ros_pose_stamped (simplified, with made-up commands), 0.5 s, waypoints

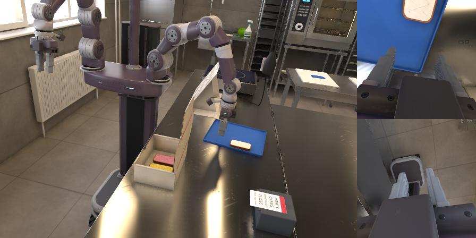R 399 -203 317, 13 0 -99, -1 -100 0, 34. L 162 557 78, 0 -2 -100, 100 -6 0, 70. Base. Camera 1320 575 691, -87 -18 -46, -25 96 9
right_pose: {position: {x: 0.3987, y: -0.2032, z: 0.3169}, orientation: {x: 0.998, y: -0.005, z: 0.065, w: 0.002}}
right_gripper: {position: 0.0335}
left_pose: {position: {x: 0.1620, y: 0.5567, z: 0.0784}, orientation: {x: 0.728, y: 0.685, z: -0.009, w: 0.008}}
left_gripper: {position: 0.0702}
base: {forward: 0.0000, left: 0.0000, turn_left: 0.000}

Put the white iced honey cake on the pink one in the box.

right_pose: {position: {x: 0.3985, y: -0.2028, z: 0.3170}, orientation: {x: 0.998, y: -0.005, z: 0.065, w: 0.002}}
left_pose: {position: {x: 0.1584, y: 0.6563, z: 0.0629}, orientation: {x: 0.730, y: 0.684, z: -0.005, w: 0.002}}
base: {forward: -0.0002, left: 0.0003, turn_left: -0.001}
